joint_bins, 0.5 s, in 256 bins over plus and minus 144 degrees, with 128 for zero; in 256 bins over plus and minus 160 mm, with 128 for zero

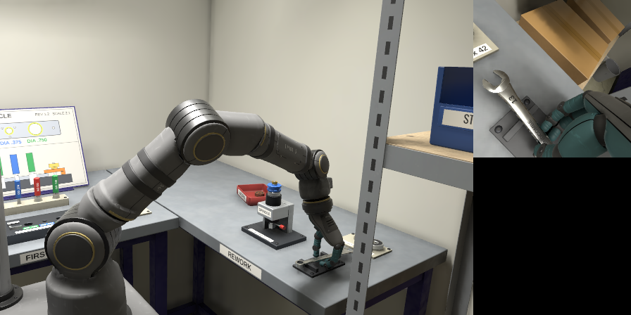R joints 37 39 39 84 -43 64 103, 548 -105 23, 7 37 -93, 5 -93 -37, 14, tips 12 26 105, 20 53 105, 5 52 105. Torso joints 526. Base. Camera -156 -685 466, 60 77 -24, 80 -60 4

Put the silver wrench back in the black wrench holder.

128 128 128 128 128 128 128 83 128 124 128 128 131 128 128 132 128 128 128 128 128
